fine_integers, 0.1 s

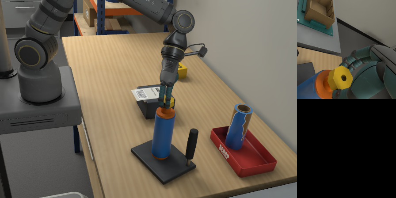R 392 -263 216, 0 -1 -100, -61 -79 0, 35, tips 9 15 104, 23 62 105, 7 63 106. Base. Camera 71 -968 707, 30 79 -54, 95 -30 8
39246,-26280,21643,29689,-10156,82,3510,857,1502,10430,2270,6213,10539,724,6330,10591,0,0,0

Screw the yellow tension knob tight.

39292,-26332,23220,29674,-10222,85,3573,1057,1401,10430,2270,6413,10539,724,6530,10591,15,8,-1
